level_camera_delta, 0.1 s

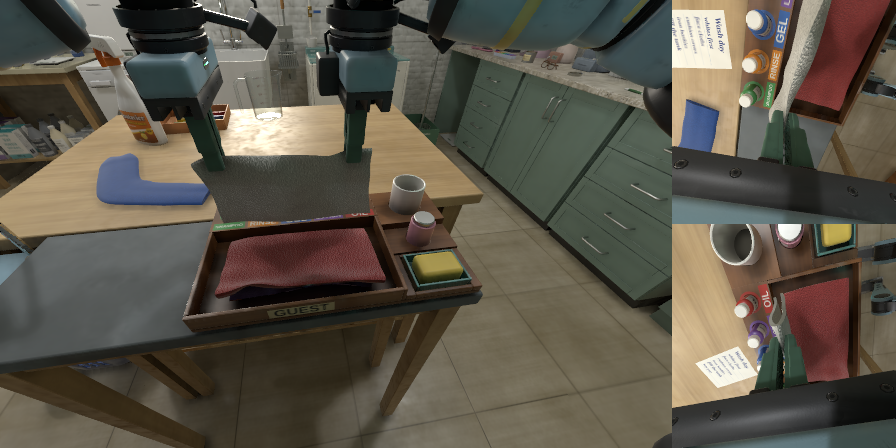R 23 157 324, -2 100 6, 16 6 -99, 4. L -157 156 300, -2 100 6, 15 6 -99, 4. Base. Head -9 42. Camera 338, 0 67 74, 100 0 0

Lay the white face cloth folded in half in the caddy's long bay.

R499517507504500501496 L499516507504500500496 B500500500
